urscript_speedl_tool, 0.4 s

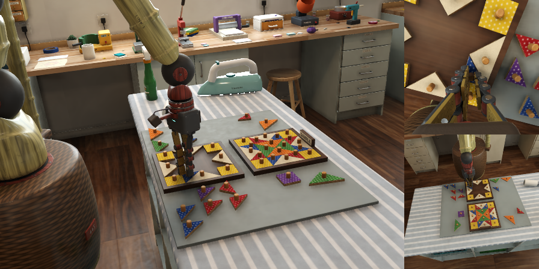R -79 550 980, 0 100 0, 57 0 -82, 9. Base. Camera 597, -3 42 91, 100 7 0

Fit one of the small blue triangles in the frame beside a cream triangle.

speedl(in_tool([0.000, 0.000, 0.000, 0.00, 0.00, 0.00]), a=5)
rq_move(211)
set_base([0.000, 0.000, 0.000])
